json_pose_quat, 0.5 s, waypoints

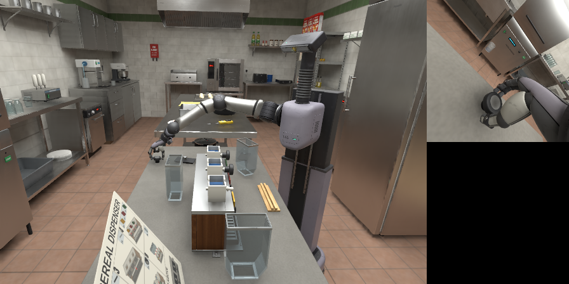R 499 -597 28, 0 0 -100, 67 -74 0, 48, tips 13 9 105, 20 70 106, 5 68 105, -8 34 56. Base. Camera 1146 510 563, -66 -67 -33, -72 70 2
{"arm": {"position": [0.499, -0.597, 0.028], "rotation": [0.001, 0.934, 0.358, 0.000], "gripper": 0.048, "thumb": [0.013, 0.009, 0.105], "index": [0.020, 0.070, 0.106], "middle": [0.005, 0.068, 0.105], "ring": [-0.008, 0.034, 0.056]}, "base": [0.000, 0.000, 0.000]}

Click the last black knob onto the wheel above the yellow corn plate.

{"arm": {"gripper": 0.022, "thumb": [0.013, 0.016, 0.105], "index": [0.020, 0.059, 0.106], "middle": [0.005, 0.058, 0.106], "ring": [-0.008, 0.034, 0.055]}}
